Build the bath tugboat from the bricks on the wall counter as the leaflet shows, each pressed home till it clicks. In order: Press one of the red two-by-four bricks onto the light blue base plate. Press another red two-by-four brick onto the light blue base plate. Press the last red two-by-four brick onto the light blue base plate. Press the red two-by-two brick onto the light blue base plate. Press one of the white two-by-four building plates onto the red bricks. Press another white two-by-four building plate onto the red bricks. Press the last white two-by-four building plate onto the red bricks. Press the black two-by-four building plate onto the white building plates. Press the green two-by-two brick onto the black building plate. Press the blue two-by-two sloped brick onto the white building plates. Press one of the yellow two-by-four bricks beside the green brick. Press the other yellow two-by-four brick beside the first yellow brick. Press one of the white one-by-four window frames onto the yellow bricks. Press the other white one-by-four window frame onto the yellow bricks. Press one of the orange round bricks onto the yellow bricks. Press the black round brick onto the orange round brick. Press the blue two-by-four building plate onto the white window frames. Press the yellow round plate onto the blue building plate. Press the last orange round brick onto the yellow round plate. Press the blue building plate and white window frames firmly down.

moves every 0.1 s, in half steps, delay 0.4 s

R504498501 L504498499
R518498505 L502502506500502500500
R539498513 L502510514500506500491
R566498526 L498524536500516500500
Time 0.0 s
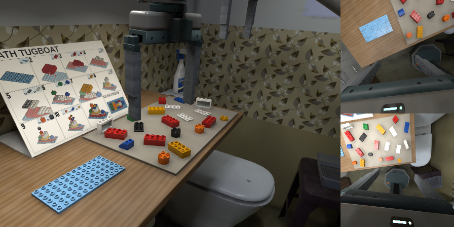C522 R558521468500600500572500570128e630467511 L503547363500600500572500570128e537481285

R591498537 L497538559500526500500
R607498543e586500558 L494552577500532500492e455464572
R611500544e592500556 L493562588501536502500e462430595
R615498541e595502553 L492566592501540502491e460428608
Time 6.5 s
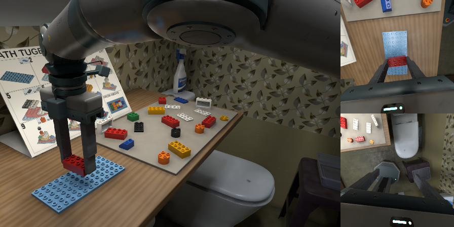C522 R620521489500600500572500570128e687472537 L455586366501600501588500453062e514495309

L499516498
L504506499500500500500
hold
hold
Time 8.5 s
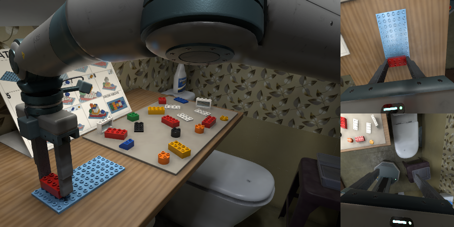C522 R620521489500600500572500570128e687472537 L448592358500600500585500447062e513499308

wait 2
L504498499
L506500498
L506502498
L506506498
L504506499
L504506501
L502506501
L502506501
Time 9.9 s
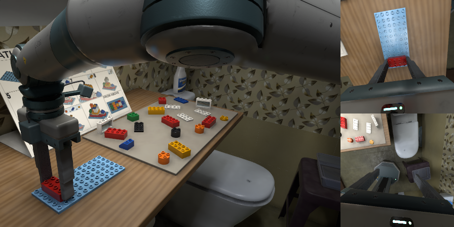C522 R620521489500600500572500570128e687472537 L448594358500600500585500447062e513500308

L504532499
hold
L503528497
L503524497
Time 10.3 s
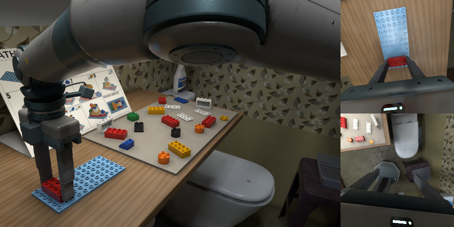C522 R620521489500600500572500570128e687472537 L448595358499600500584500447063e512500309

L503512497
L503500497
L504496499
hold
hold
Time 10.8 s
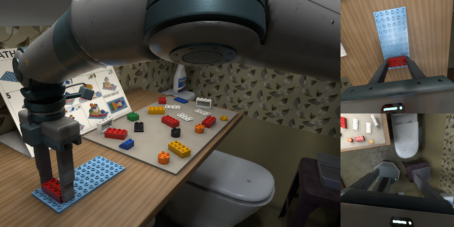C522 R620521489500600500572500570128e687472537 L448595358499600500584500447063e512500309

hold
hold
hold
hold
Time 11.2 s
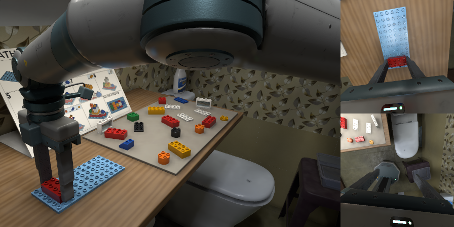C522 R620521489500600500572500570128e687472537 L448595358500600500584500447062e513500308

L502498499500500500512
hold
hold
hold
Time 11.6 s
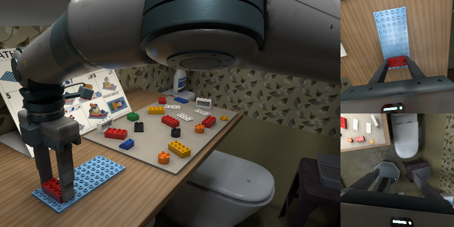C522 R620521489500600500572500570128e687472537 L448595358500600500584500446062e513500308

L504484499
L504462499
L509448510
L521448527500502500500
L538460556498504501500
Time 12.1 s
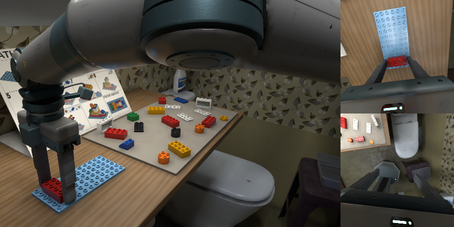C522 R620521489500600500572500570128e687472537 L448595358500600500584500446074e513500308

L554478584498506501500
L567492605500508500500
L572498614500510500500
L575498617502510499500
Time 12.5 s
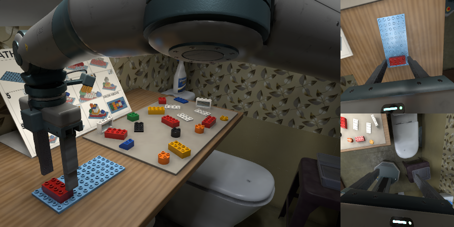C522 R620521489500600500572500570128e687472537 L450588360500600501584500446074e514498307

L575498617502510499500
L575500617502510499503
L573500618501510498500
L573500618501510498500
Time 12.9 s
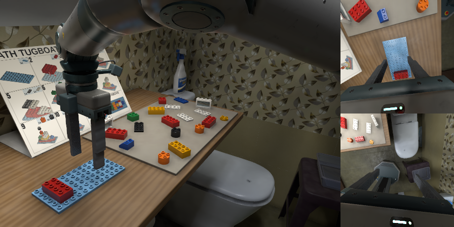C522 R620521489500600500572500570128e687472537 L461586378499600499581500442074e512492314

L573498618502510499500
L575498617502510499500
L575498617502510499500
L575500617502510499500
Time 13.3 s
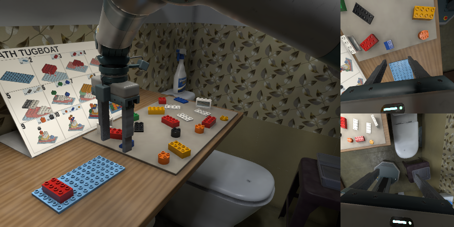C522 R620521489500600500572500570128e687472537 L473587399500600499578500437077e509485327

L573500616502510499500
L574500615502510499503
L573498616502510499500
L571498610502508499500
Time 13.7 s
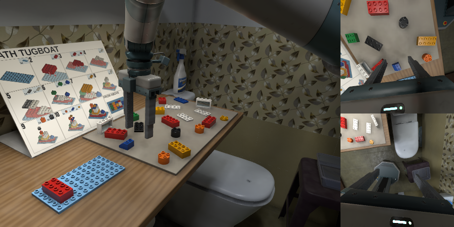C522 R620521489500600500572500570128e687472537 L486587419500600499574500433077e507479345

L563500600500508500500e505514594
L550500577e499524567
L532500551502504499500
L518498526
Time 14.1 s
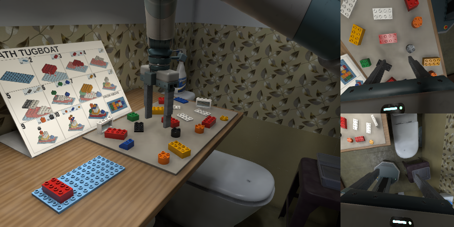C522 R620521489500600500572500570128e687472537 L498587440500600500570500428080e508476365

L510498514502502499500
L509498508
L507498510e497514509
hold
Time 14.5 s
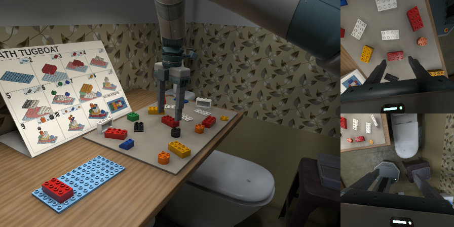C522 R620521490500600500572500570128e687472537 L506587453500600499567500426080e509478378

L503498503
L502498499
hold
hold
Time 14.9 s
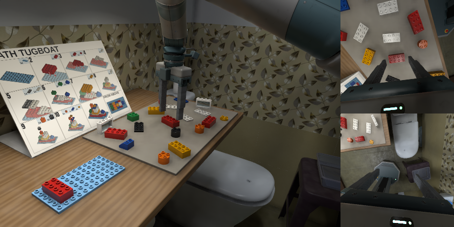C522 R620521489500600500572500570128e687472537 L508587455500600500567500426080e509479380

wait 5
L501500498
hold
hold
L499516498500502500500
L499530498
L499540498
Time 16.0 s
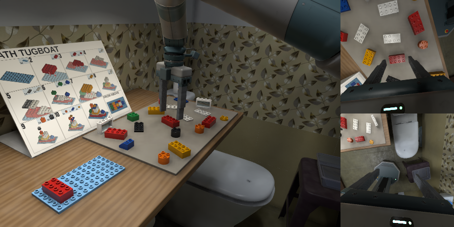C522 R620521489500600500572500570128e687472537 L508587455500600500567500426080e509480380

L501534498
L501520498e493520506
hold
hold
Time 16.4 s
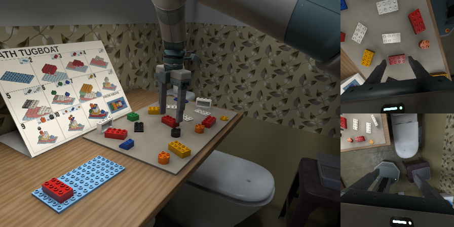C522 R620521489500600500572500570128e687472537 L507591455500600500566500425080e508481380

hold
L502498499
L502498499500500500460
L502498499500500500460
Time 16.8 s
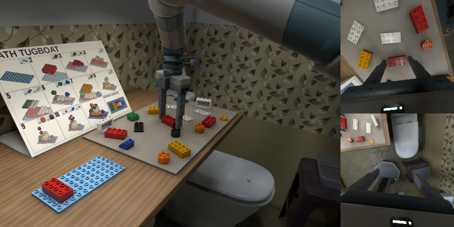C522 R620521489500600500572500570128e687472537 L507595455500600500566500425080e507484381

L502498499500500500460
L502498499501500502490
L501486498501500502490
L501462498500500500490
L493448483
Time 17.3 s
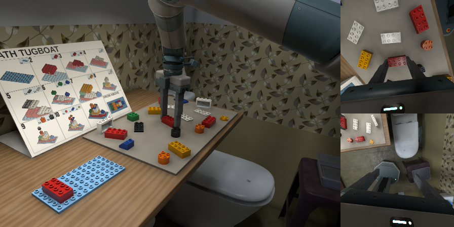C522 R620521489500600500572500570128e687472537 L507595455500600500566500425063e507484381

L478448461500496500500
L461462432500494500500
L447480407500492500500
L438490391500490500500
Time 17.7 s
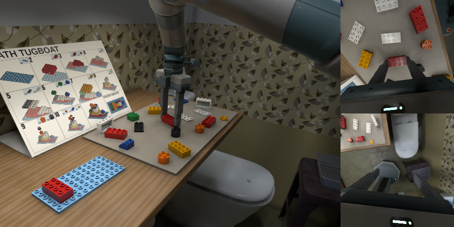C522 R620521489500600500572500570128e687472537 L507593455499600500566500425062e507483381

L434496386500490500500
L432496387500490500500
L434496386498490501500
L434496386498490501500
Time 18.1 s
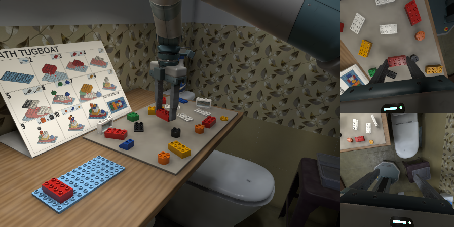C522 R620521489500600500572500570128e687472537 L502585446500600500568500427062e507480369

L435494388498490501500
L435494388498490501500e507532406
L435494388498490501500
L434496386498490501500
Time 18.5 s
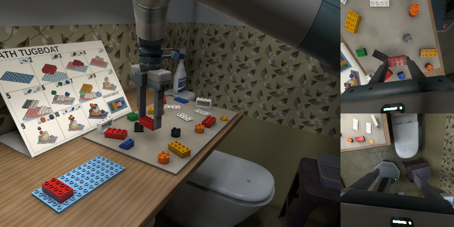C522 R620521489500600500572500570128e687472537 L490585426500600501573500431062e505482349

L434496386498490501500
L435496388499490502500
L435494388499490502500
L437494387498490501500
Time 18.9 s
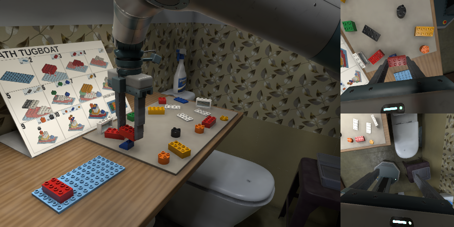C522 R620521489500600500572500570128e687472537 L478584406500600501577500436062e507488331

L437494389498490501500
L442498398498490501500
L451502414499492502500
L465508439499494502500
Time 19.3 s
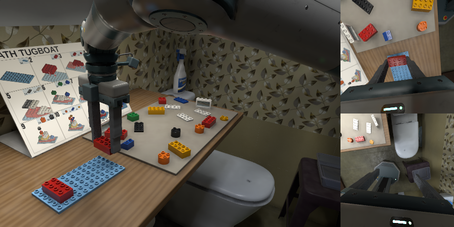C522 R620521489500600500572500570128e687472537 L466584387500600500580500440062e510494317

L481516466
L494518487
L501512498
hold
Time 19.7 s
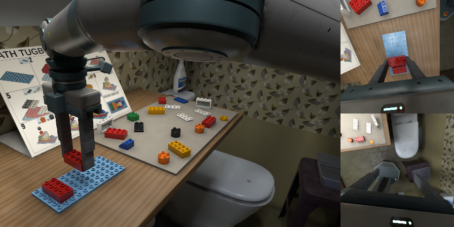C522 R620521489500600500572500570128e687472537 L455584368500600501584500445062e513499308

hold
hold
hold
hold
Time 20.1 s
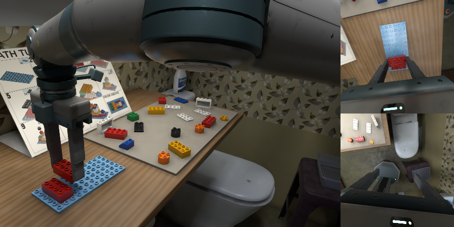C522 R620521489500600500572500570128e688472537 L452587364500600500584500446062e513501307

hold
hold
hold
L504496501
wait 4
L502496499
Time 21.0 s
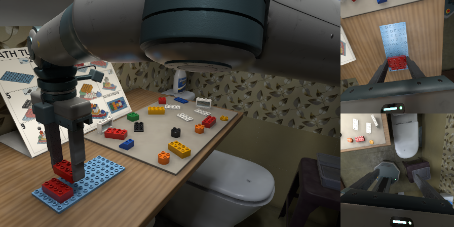C522 R620521489500600500572500570128e687472537 L452587364500600500584500446062e513501307

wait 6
L504498501499500498500
L506500500
L506510500
L504520499
L504526499
L502522499
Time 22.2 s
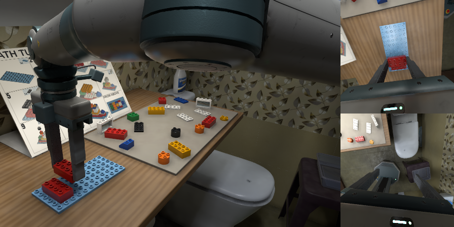C522 R620521489500600500572500570128e687472537 L452587365500600500584500446062e513501307

L502516499
L502510499
L504508499
L504506499
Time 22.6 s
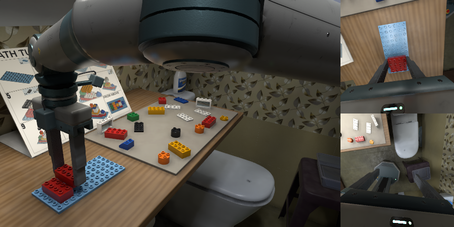C522 R620521489500600500572500570128e687472537 L453591364501600499584499446062e512501308

L504506499
L502506499
L502510499
L502518499
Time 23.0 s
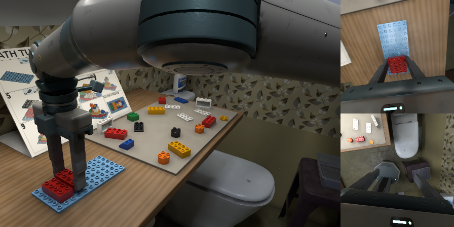C522 R620521489500600500572500570128e687472537 L453594364501600500584499446062e512502308

L502526499
L502532499
L502530499
hold
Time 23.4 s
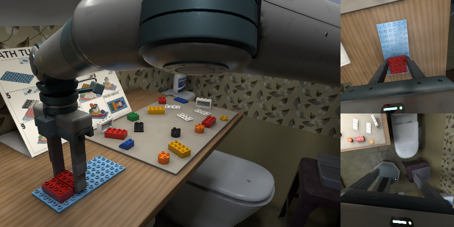C522 R620521489500600500572500570128e687472537 L453594364500600500584500446062e512502309

hold
L502524499e499514498
L502512499
L502500499
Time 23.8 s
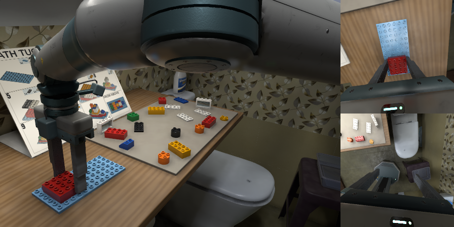C522 R621521489500600500572500570128e687472537 L453595364500600499584500446063e511502310

L504496499
L504496499
hold
hold
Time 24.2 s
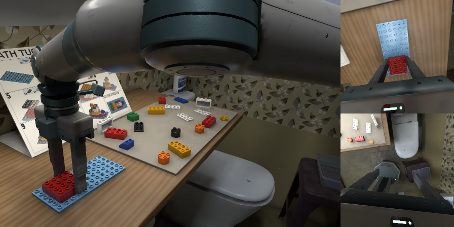C522 R620521489500600500572500570128e687472537 L453595365500600499584500446063e511503309

hold
hold
hold
L504498499502500499512
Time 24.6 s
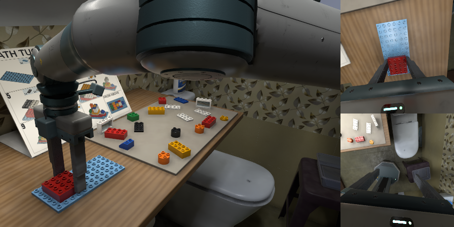C522 R620521489500600500572500570128e687472537 L452595365500600499584500446062e512503309

hold
hold
hold
L502484501
L502464501
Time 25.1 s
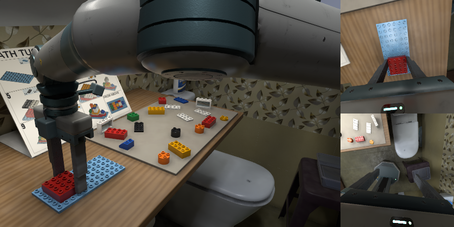C522 R620521489500600500572500570128e687472537 L453595364500600500584500446075e512503308

L503446511499498502500
L509444529499494502500
L516454560498488501500
L521470592500482500500
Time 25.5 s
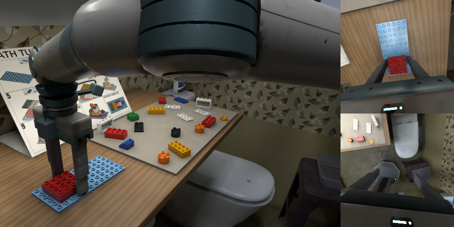C522 R620521489500600500572500570128e687472537 L453595364501600500584500446074e512503308

L525482618500480500497
L530488627500478500500
L531490631502476499500
R504498499 L530490629502476499500
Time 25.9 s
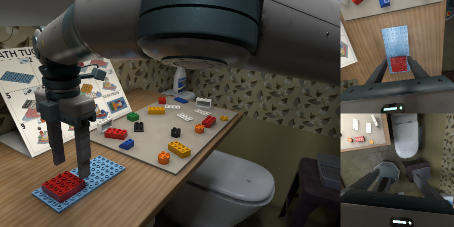C522 R620521489500600500572500570128e687472537 L454587369500600500586500449074e512499309

L528490629502476499500
L529488631500476500500
L529490625501478502497
L527490617502480501497
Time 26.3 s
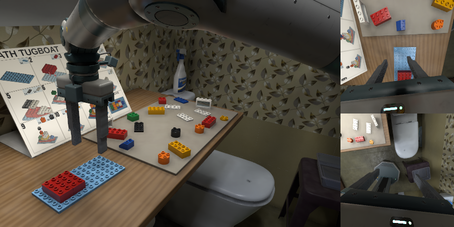C522 R620521489500600500572500570128e687472537 L458584390500600499592500461071e508491325

L523496591502484501500
L516504560502488499500
L509508531
L503508511
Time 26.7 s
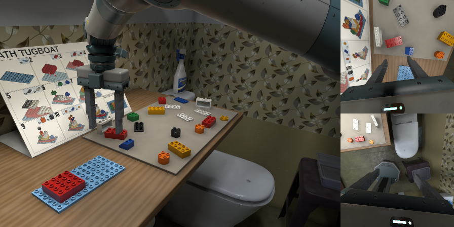C522 R620521489500600500572500570128e687472537 L462583413500600499597500475069e505485345

hold
hold
hold
hold
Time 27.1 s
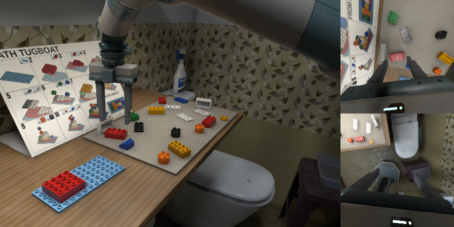C522 R620521489500600500572500570128e687472537 L465583426500600499599500483068e504484356

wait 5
L503498497
hold
hold
hold
hold
L502500499
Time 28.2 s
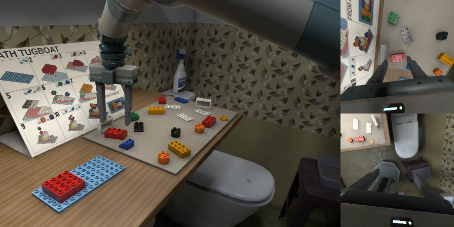C522 R620521489500600500572500570128e687472537 L465584426500600500599500483068e504485357

L504510499
L504520499
L503526497
L502528499
L502528499
L504528499
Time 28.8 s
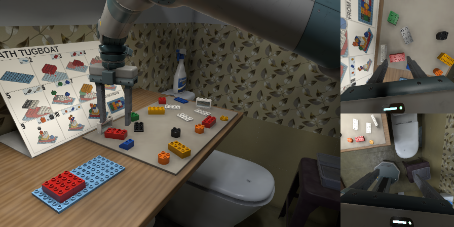C522 R620521489500600500572500570128e687472537 L465585426500600500599500483068e504485356

L502524499
L502520499
L502512499
hold
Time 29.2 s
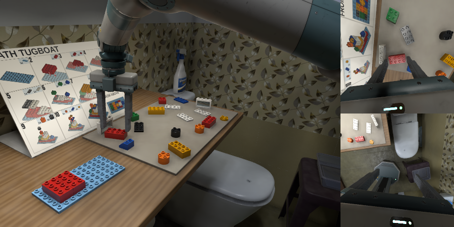C522 R620521489500600500572500570128e687472537 L465590426500600500599500483068e503488357

hold
L504498499501498502460
L502498499501498502460
L502498499500500500460
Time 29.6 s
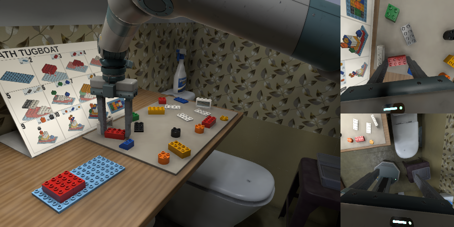C522 R620521489500600500572500570128e687472537 L465594426500600500599500483068e503489358

L502498499500500500490
L502496499500500500490
L502482499500500500490
L502464499
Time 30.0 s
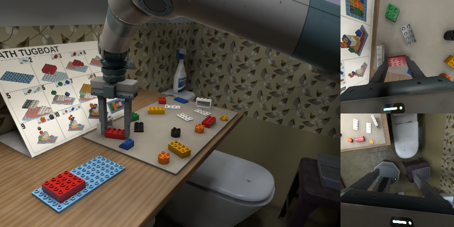C522 R620521489500600500572500570128e687472537 L465594426500600500599500484063e503489358

L504440499
L503428495
L501432483500504500500
L497448463500508500500
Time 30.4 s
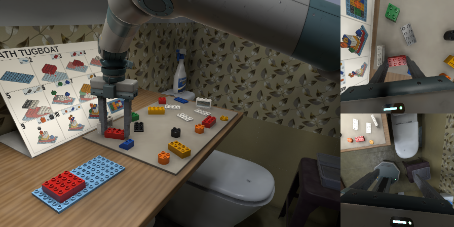C522 R620521489500600500572500570128e687472537 L465594426500600500599500483062e503489358

L493474429500514500500
L487492400500520500500
L485504379500524500500
L483508375500526500500
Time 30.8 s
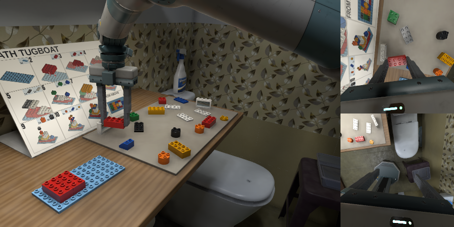C522 R620521489500600500572500570128e687472537 L465583425500600500599500483062e504484355

L483508375498526501500
L483508375498526501500
L483508375498526501500
L485508379498526501500
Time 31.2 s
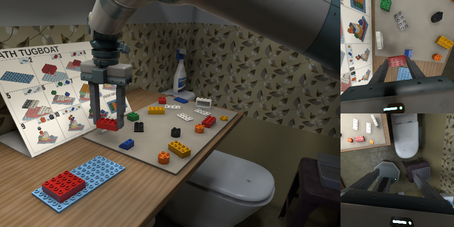C522 R620521489500600500572500570128e687472537 L463580410500600501596500472062e506485340

L487510395498522501500
L492512417498518501500
L495516449
L499520475
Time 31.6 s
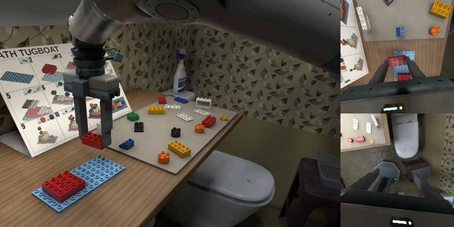C522 R620521489500600500572500570128e687472537 L459582388500600501590501457062e509491322

L502516493498502501500
hold
hold
hold
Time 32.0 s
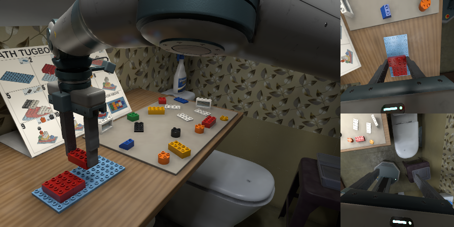C522 R620521489500600500572500570128e687472537 L457585372500600501585500447062e512498310

hold
hold
hold
hold
